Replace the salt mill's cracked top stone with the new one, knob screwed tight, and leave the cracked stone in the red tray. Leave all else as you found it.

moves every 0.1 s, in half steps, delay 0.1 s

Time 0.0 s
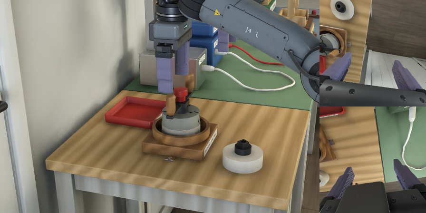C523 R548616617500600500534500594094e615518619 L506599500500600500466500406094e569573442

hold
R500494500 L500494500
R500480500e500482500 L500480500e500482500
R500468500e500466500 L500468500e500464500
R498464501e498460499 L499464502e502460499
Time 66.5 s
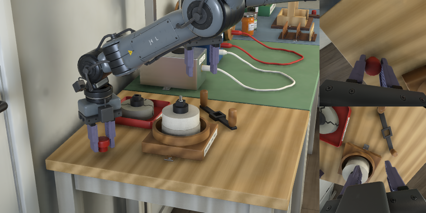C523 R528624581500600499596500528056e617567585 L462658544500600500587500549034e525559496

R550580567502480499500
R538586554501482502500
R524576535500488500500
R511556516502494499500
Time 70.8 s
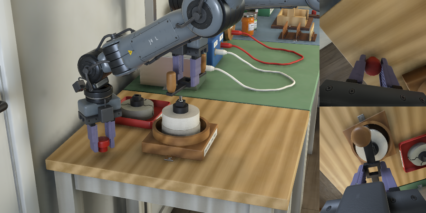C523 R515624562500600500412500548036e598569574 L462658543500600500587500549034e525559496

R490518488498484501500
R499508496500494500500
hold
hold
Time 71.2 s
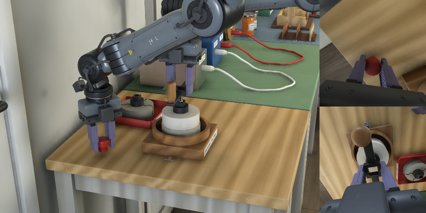C523 R512627558500600500406500533036e593569577 L462658544500600500587500549034e525559496

hold
R500502500
R498506499
R498508499
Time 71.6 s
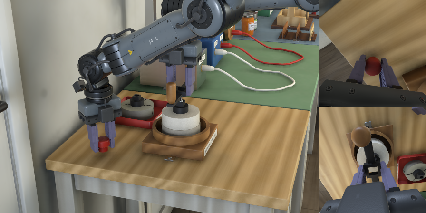C523 R512628558500600500406500533036e593569578 L462658543500600500587500549034e525559496

R498506501
R501508502
R500508500
R500508500
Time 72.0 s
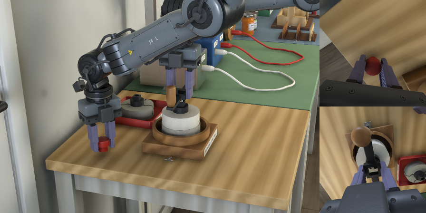C523 R512630558500600500406500533036e592569580 L462658543500600500587500549034e525559496

R500508500
R500508500
R500508500
R500508500
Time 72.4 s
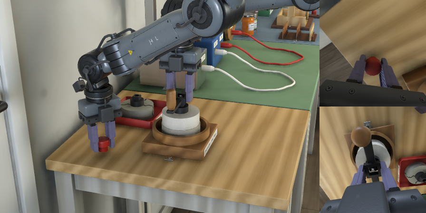C523 R512632558500600500406500533036e591569582 L462658543500600500587500549034e525559496

R498508501
R500510500
R500508500
R500508500
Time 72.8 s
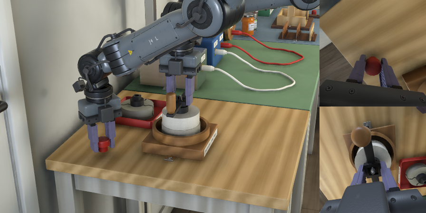C523 R511634558500600500406500533036e590569585 L462658543500600500587500549034e525559496

R500508500
R500506500
R500498500
hold
hold
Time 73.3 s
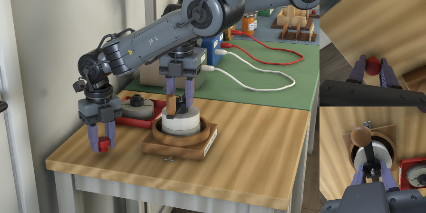C523 R511635558500600500406500533036e590569586 L462658543500600500587500549034e525559496

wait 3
R500498500500500500520
R500500500
hold
hold
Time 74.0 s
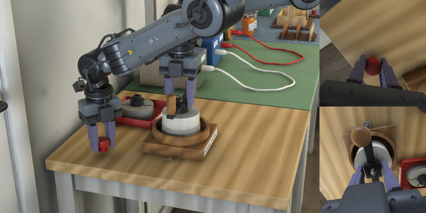C523 R511635558500600500406500533050e590569586 L462658543500600500587500549034e525559496

R500500500
hold
Re515500494
Re525500491
hold
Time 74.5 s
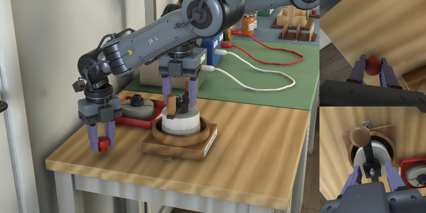C523 R511635558500600500406500533056e591569586 L462658544500600500587500549034e525559496

Re516500498
hold
Re516500498
hold
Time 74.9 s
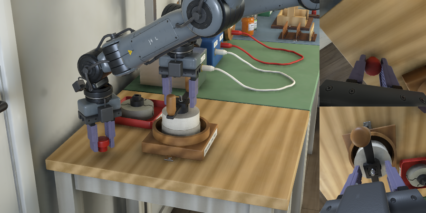C523 R512635558500600500406500533056e595569584 L462658543500600500587500549034e525559496

hold
R499496502e510500497
R501482502
R504466499 L501496498
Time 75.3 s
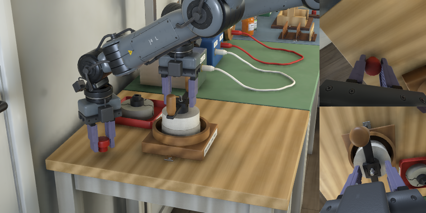C523 R511635558500600500406500533056e597569584 L462658544500600500587500549034e525559496

R502448508 L502476501
R509440518 L507450504500502500500
R522446535 L527426509500504500500
R532454556 L549412513500504500500
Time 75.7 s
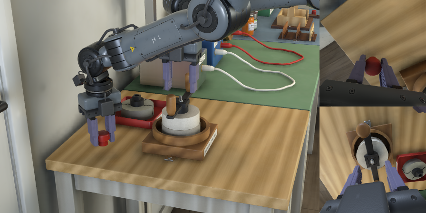C523 R512624560500600500406500533056e600569583 L462652544500600500587500549034e529561494

R544466577 L572410522499506498500
R550480592 L588418527499508498500
R554492599 L602430530498508501500
R556502599 L608442532498508499500
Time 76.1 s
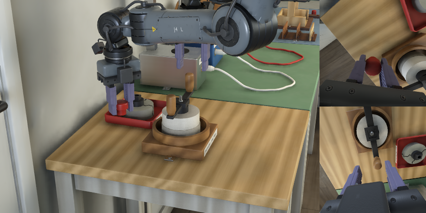C523 R521617576500600500406500533056e612568581 L477633548500600501589500545034e540566485

R556510599 L611456534499508498500
R554512599 L609470534499506498500
R550514592 L595490528499504498500
R543512580 L568508521
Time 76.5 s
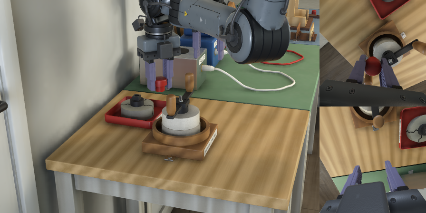C523 R534618598500600499406500533056e620565572 L502622556500600500592500540034e543568478

R530506558 L537524513500502500500
R518502536 L516528506
R507500517 L504518501
R501500504
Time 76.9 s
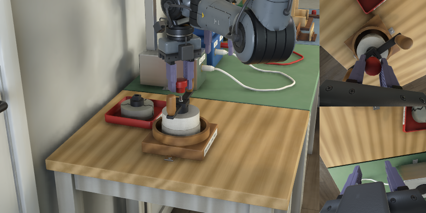C523 R542619612500600500406500533056e619564564 L512626559500600500592500538034e546568478

hold
hold
L499506498
L499514496
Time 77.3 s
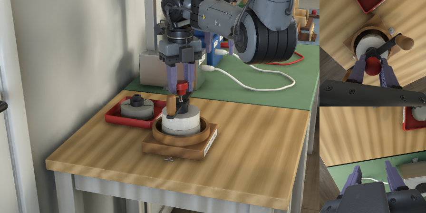C523 R542619612500600500406500533056e619564565 L512627559500600500592500538034e547568478

L499518498
L500516500500504500500
L500508500500524500500
L500504500500550500500
